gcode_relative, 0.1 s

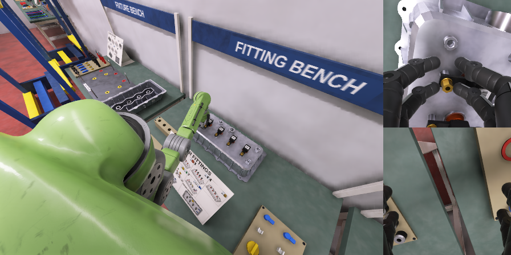R 147 -494 167, 0 0 -100, 42 91 0, 126, tips 18 -74 147, 18 74 147, -18 74 147, -18 -74 147. L 583 327 100, 14 -2 -99, 98 12 14, 16, tips 18 16 147, 18 -16 146, -18 -17 147, -18 16 146. Base. Head 38 53. Camera 91 45 808, 47 37 -80, 61 -79 0

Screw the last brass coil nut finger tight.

T2 G91 G1 X-3.6 Y-1.5 Z-0.2 A-1.6 B0.5 C12.5 S16.4
